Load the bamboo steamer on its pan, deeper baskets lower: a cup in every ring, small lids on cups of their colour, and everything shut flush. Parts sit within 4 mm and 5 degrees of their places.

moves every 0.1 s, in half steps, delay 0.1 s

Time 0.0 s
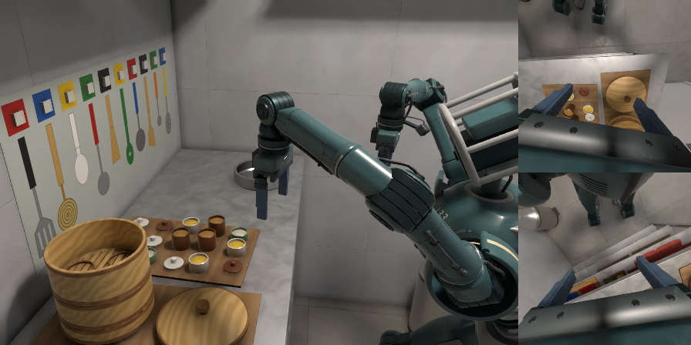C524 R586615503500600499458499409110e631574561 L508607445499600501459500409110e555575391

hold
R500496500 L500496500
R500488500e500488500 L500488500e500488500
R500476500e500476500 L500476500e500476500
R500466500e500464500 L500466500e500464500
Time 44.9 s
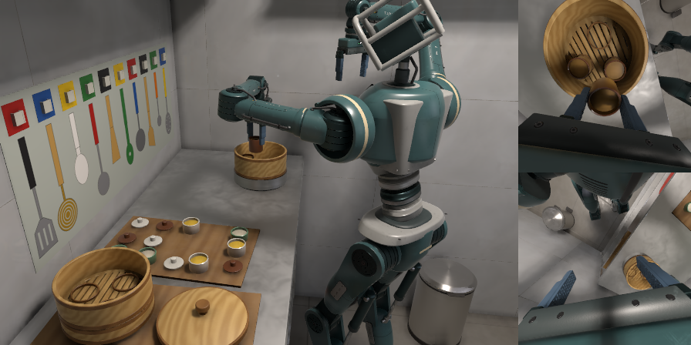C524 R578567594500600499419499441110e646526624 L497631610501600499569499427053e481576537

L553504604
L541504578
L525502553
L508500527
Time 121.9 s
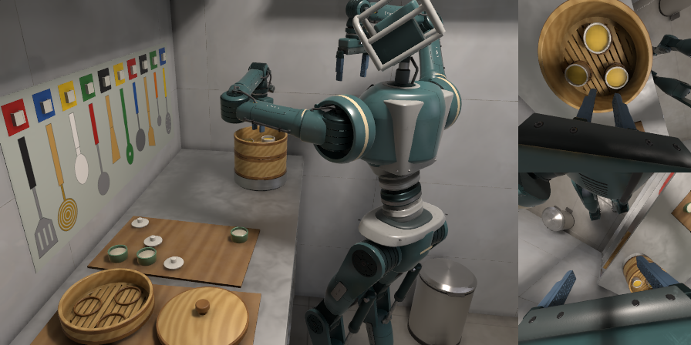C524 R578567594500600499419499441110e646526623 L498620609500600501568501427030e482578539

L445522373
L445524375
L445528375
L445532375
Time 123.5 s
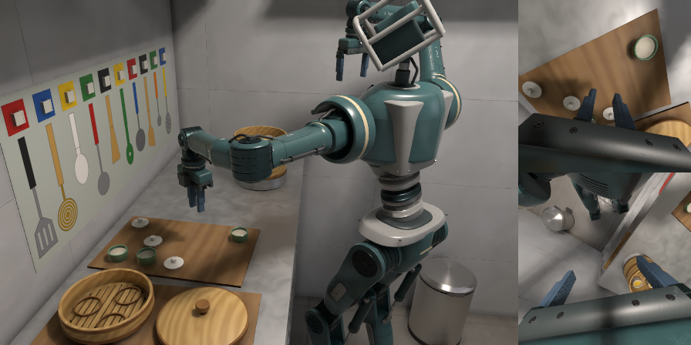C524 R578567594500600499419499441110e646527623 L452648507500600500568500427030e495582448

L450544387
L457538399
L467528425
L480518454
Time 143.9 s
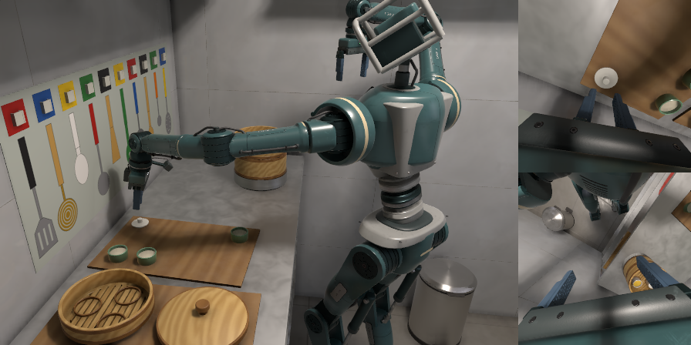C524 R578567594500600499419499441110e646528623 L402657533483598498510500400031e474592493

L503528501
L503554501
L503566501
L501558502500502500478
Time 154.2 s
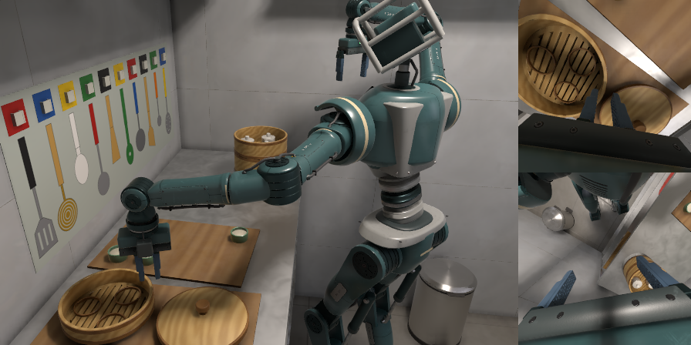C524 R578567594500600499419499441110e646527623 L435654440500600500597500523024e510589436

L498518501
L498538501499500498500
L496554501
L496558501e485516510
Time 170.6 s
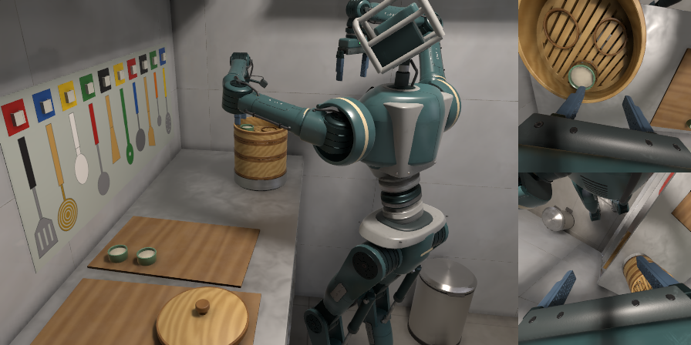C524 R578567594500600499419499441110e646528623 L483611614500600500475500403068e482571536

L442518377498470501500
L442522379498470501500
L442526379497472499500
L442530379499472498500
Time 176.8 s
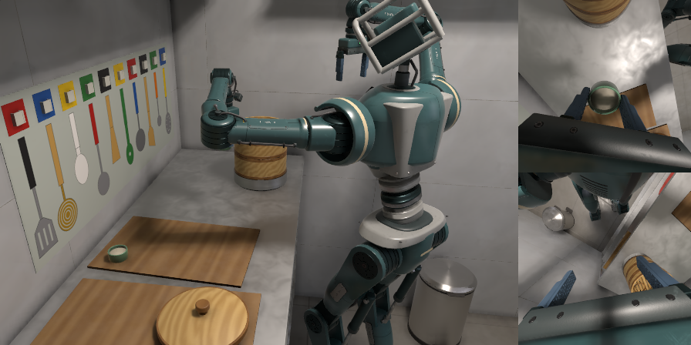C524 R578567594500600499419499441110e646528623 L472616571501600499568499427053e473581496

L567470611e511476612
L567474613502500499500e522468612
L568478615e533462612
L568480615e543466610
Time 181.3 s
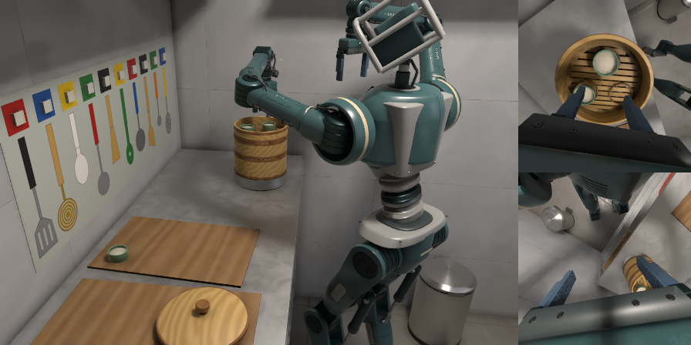C524 R578567594500600499419499441110e646527623 L501607621499600500567501426068e490569548

L420528394495508504500
L421532396495510504500
L421536396496510501500
L421538396496508501500
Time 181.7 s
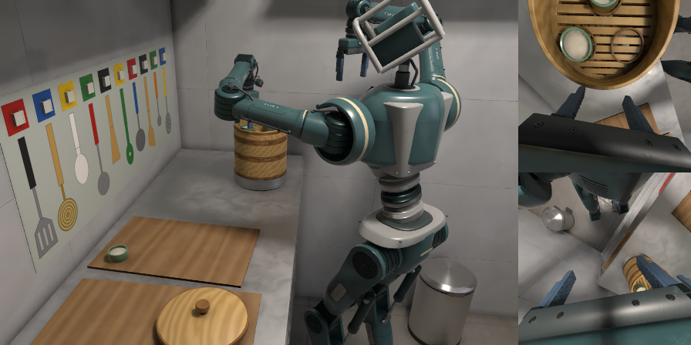C524 R578567594500600499419499441110e646527623 L484612599496600498562501421068e478573527

L422538397497508503500
L422540397497508503500
L422540397497510503500
L422542399497510503500
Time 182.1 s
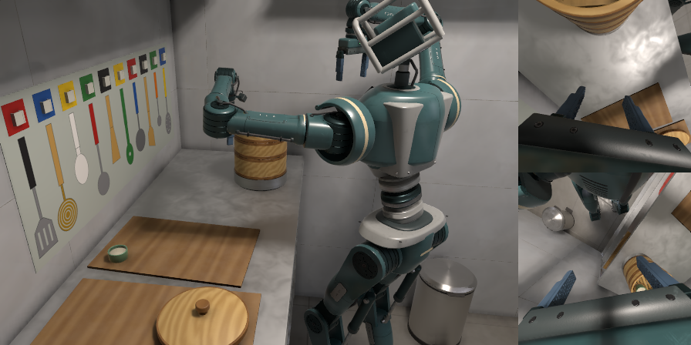C524 R578567594500600499419499441110e646527623 L469619580495600497557501418068e473579505

L422542399497508503500e509510413
L424542399497508503500
L424540399497508503500
L422542399497508503500
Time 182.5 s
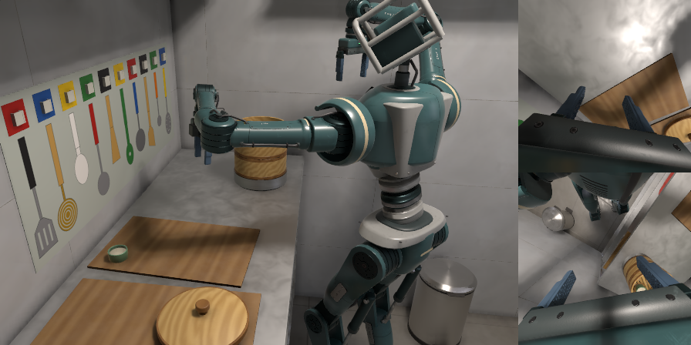C524 R578568594500600499419499441110e646528623 L451629556492600496551500414068e475582486

L422544399497508503500
L422542399497510503500
L422542399498510505500
L422542399498510505500
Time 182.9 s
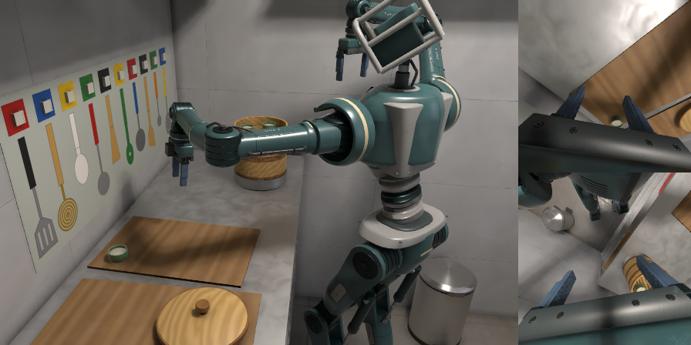C524 R578567594500600499419499441110e646528623 L435638535490599494546500411068e478585473

L422544399499508503500
L422544397499508503500
L422542399498508505500
L425542400498508505500
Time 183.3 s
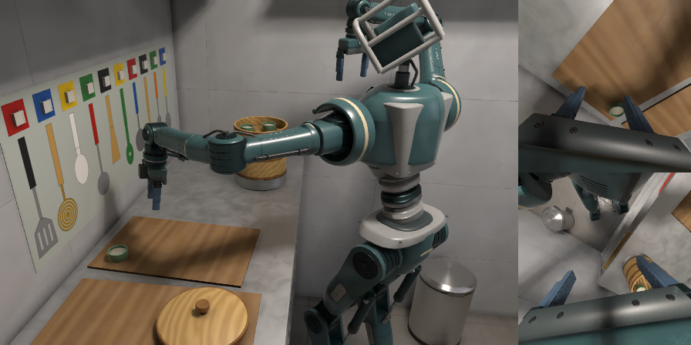C524 R578567594500600499419499441110e646528623 L418647514487599494540500408068e481586467

L427540406499506503500
L433536416499504503500
L451526440
L469516465501502502500
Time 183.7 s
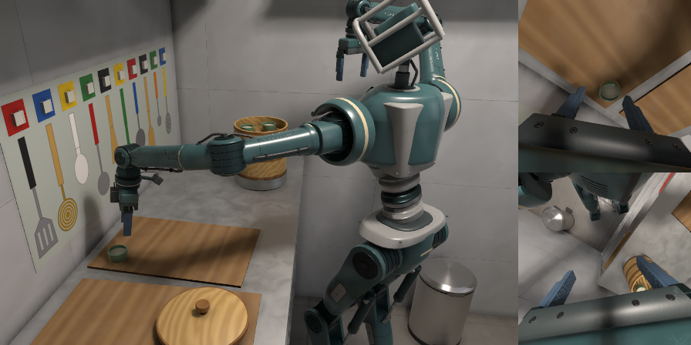C524 R578567593500600499419499441110e646528623 L403655493485599494536500407068e480588469

L486506486
hold
hold
hold
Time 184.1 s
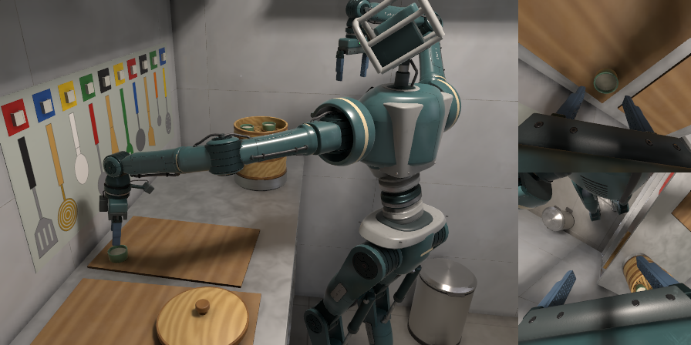C524 R578567594500600499419499441110e646528623 L399658488484599494535500406068e479589472

hold
L500528500e497500508
L500556500498500501500
L500566500
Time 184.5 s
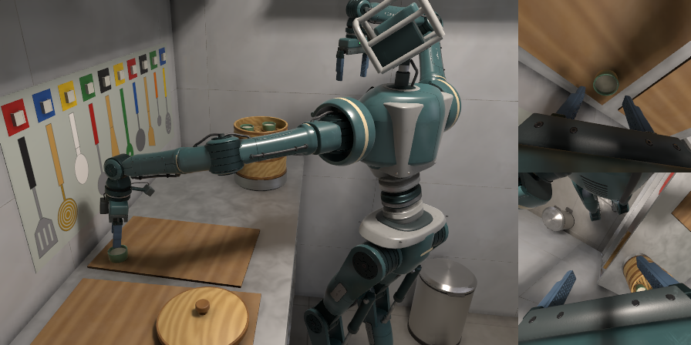C524 R578567593500600499419499441110e646528623 L399661489483598494535500406068e479589472

L500560500499500498478
L500536500
L500514500
hold
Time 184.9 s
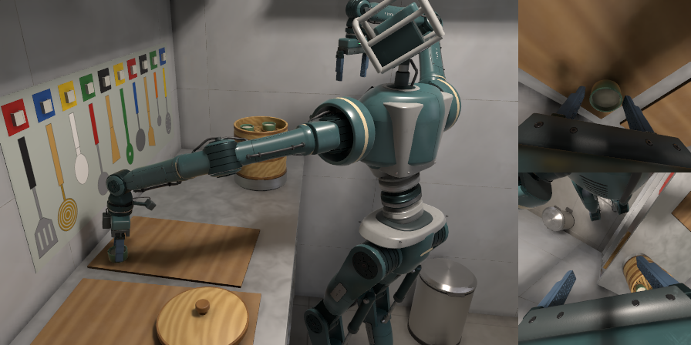C524 R578567594500600499419499441110e646527623 L399671489484599493535499406068e477593477

hold
L500500500
hold
hold
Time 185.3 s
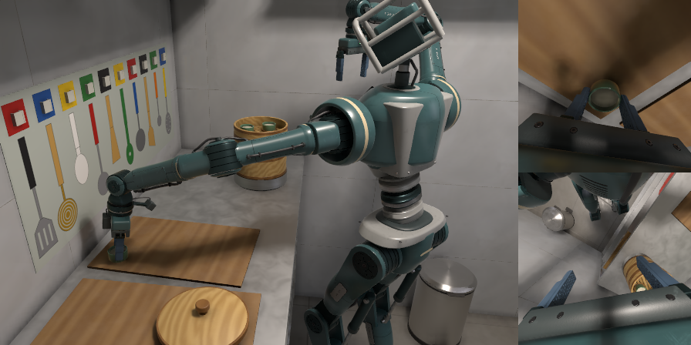C524 R578567594500600499419499441110e646527623 L399671489484599493535500406053e477593477

L503484503
L509464512500502500504
L527446530
L546438551500506500500
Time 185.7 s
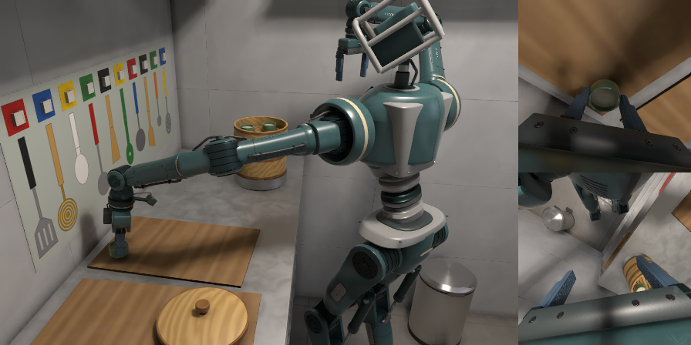C524 R578567594500600499419499441110e646527623 L400667490484598494535500406053e478592475

L560432571500518500500
L570428582500530500500
L575426589500536500500
L579428592502538499500
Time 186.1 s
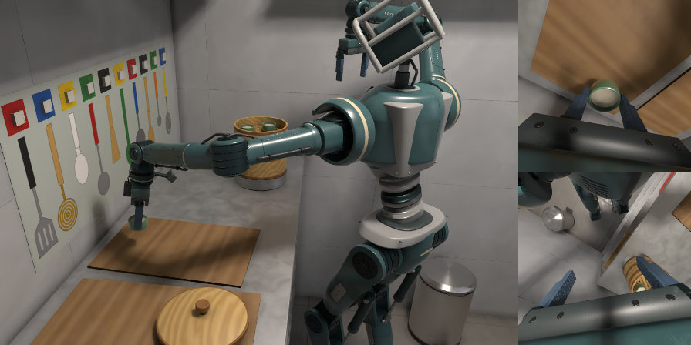C524 R578567594500600499419499441110e646527623 L413652505482598496520499402053e483587465

L579430594501538497500
L580434596501538497500
L581436597499538498500
L583438599499538498500
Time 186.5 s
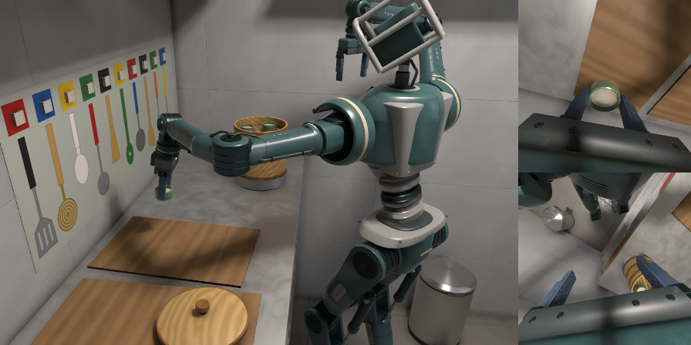C524 R578567594500600499419499441110e646527623 L430638524482598501494500400053e484585462

L585440598501536497500
L583442599501536497500e479486545
L583446599500538500500e477482556
L586448600500538500500e475480563
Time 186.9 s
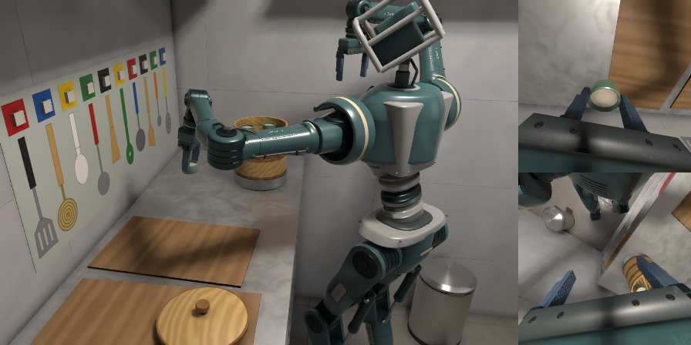C524 R578567593500600499419499441110e646527623 L447625544483598505468500405053e480584469

L585452598499536498500e476480571
L586454600501536497500
L587458602502538499500
L588462601502538499500
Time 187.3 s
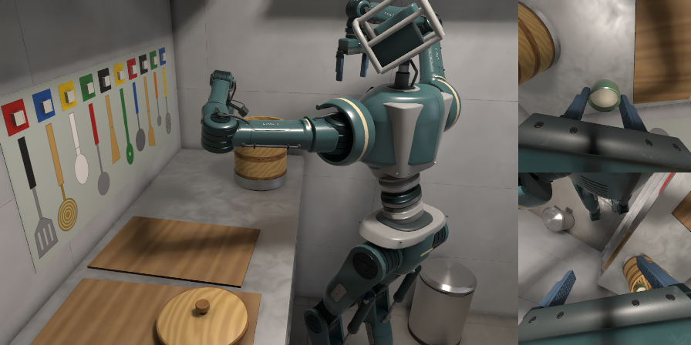C524 R578567594500600499419499441110e646528623 L465615565485598510443500418053e475579484

L589468603500536500500
L589474603500536500500
L590480605500536500500
L592488604501536497500e518476607
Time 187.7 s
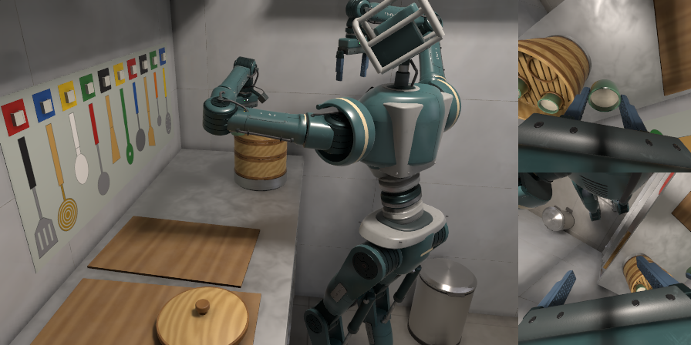C524 R578567594500600499419499441110e646528623 L482609584488598512426499433053e473575506

L588498601501530497500e525480604
L581504593502524499500e529490598
L564510572
L543508550
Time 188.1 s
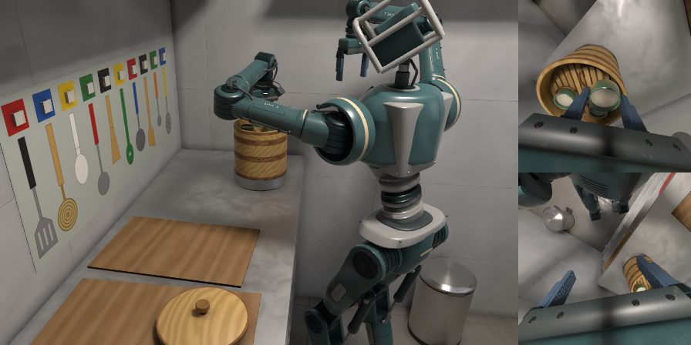C524 R578567594500600499419499441110e646527623 L502609607492599515412500452053e478571528

L520506524
L507500508500502500500
hold
L499498498500500500500
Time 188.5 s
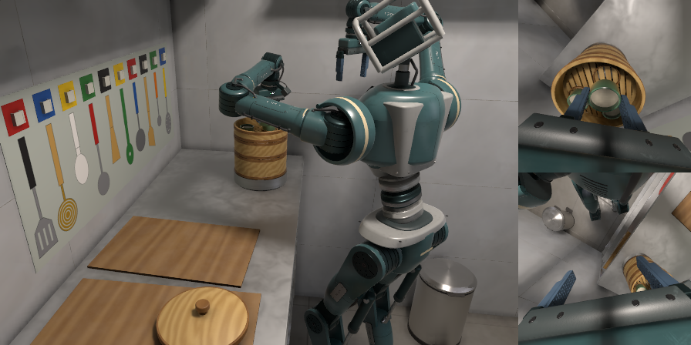C524 R578567594500600499419499441110e646527623 L506610611492599515412500453053e481571536

hold
hold
hold
L500526496
L502550493
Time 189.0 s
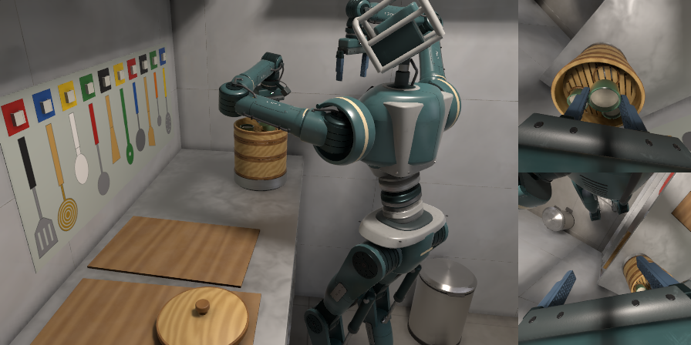C524 R578567594500600499419499441110e646527623 L506609611492599515412500453053e481571535

L500556494
L499544498
L502532499
L502524499
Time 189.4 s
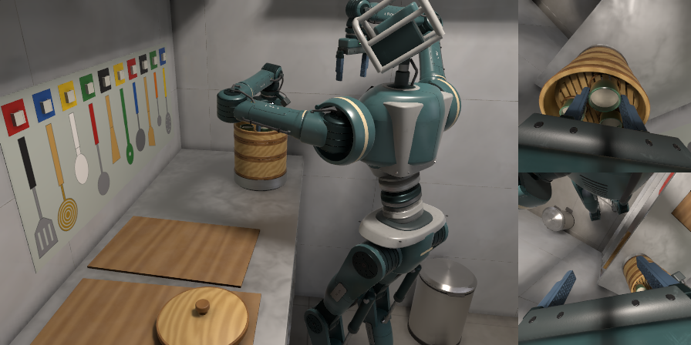C524 R578567594500600499419499441110e646527623 L506619610492599515412500453053e480576534

L499514498
hold
hold
L500502500
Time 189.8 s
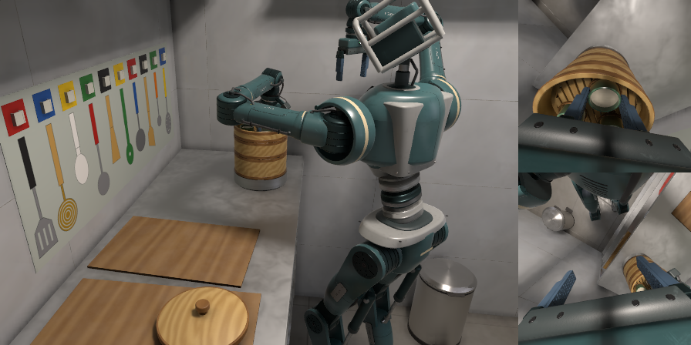C524 R578567594500600499419499441110e646527623 L506622610492598515412500453053e480578534

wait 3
L500502500500500500510
L500502500500500500509
hold
hold
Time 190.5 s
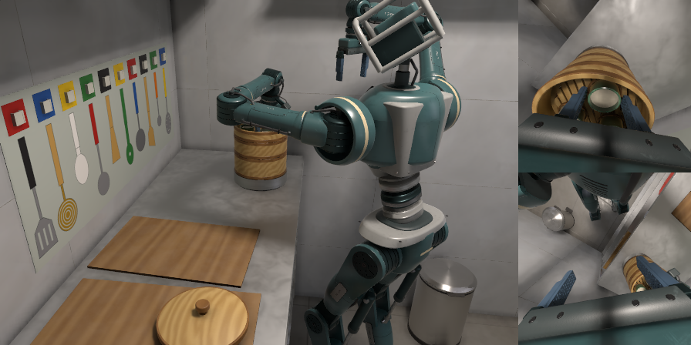C524 R578567594500600499419499441110e646527623 L506623610492598515412500453062e480578534

L500486500
L500462500
L497444493500500500484
L491440476
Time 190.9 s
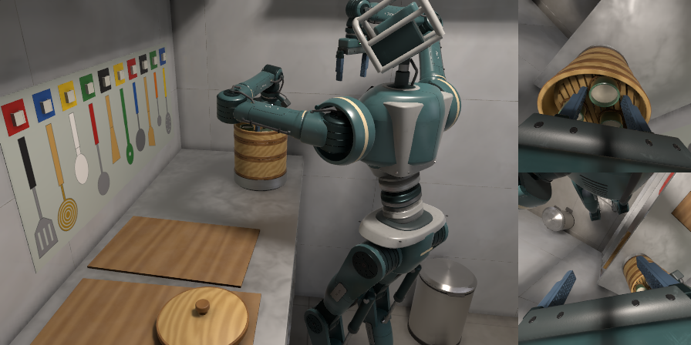C524 R578567594500600499419499441110e646527623 L506620610492598515412500453062e480576534

L478458444497500497500
L464482407494500496500
L456508380490500495500
L454524370489500494500
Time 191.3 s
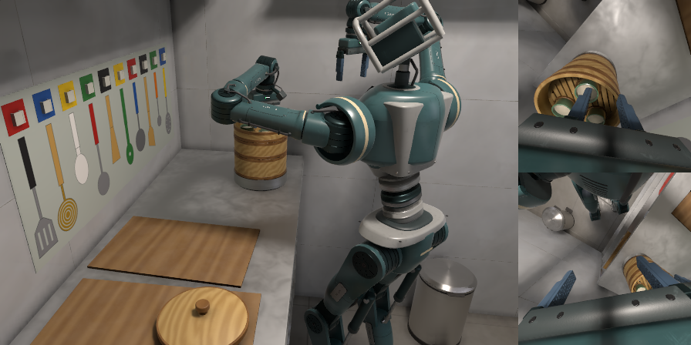C524 R578567594500600499419499441110e646527623 L501611596493599513412500453046e477573524

L454538370489500494500
L455548374489500494500e496524373
L457560379487500494500
L462570390490500495500
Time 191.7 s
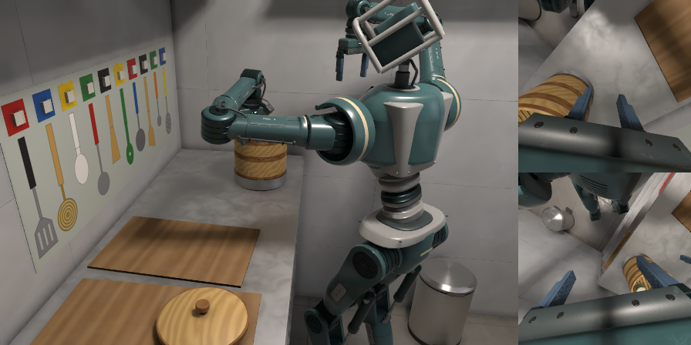C524 R578568594500600499419499441110e646527623 L491619569498600505412500453046e473579498

L471570415492500497500
L483560446495500498500
L493540477
L497520493
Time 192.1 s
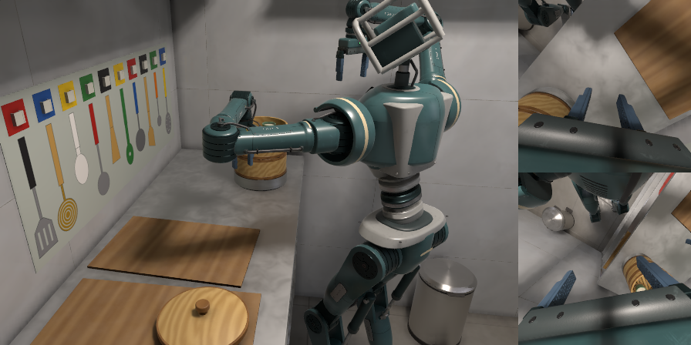C524 R578567593500600499419499441110e646528623 L486633554500600501412500453046e476584480

L499506498498500501500
hold
hold
B499498503
